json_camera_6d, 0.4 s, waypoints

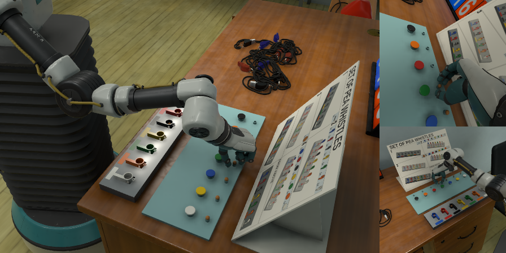R 116 88 918, 2 74 67, 91 -29 29, 18, tips 15 30 125, 24 64 126, 7 63 125, -10 40 66, -22 39 59. Camera 701, 0 -75 -66
{"arm": {"position": [0.116, 0.088, 0.918], "rotation": [-0.412, -0.604, 0.683, 0.911, -0.292, 0.291], "gripper": 0.018, "thumb": [0.015, 0.030, 0.125], "index": [0.024, 0.064, 0.126], "middle": [0.007, 0.063, 0.125], "ring": [-0.010, 0.040, 0.066], "little": [-0.022, 0.039, 0.059]}}

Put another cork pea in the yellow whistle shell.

{"arm": {"position": [0.116, 0.090, 0.921], "rotation": [-0.425, -0.602, 0.675, 0.905, -0.302, 0.301], "gripper": 0.004, "thumb": [0.015, 0.038, 0.125], "index": [0.023, 0.056, 0.126], "middle": [0.007, 0.056, 0.126], "ring": [-0.010, 0.040, 0.065], "little": [-0.021, 0.039, 0.059]}}
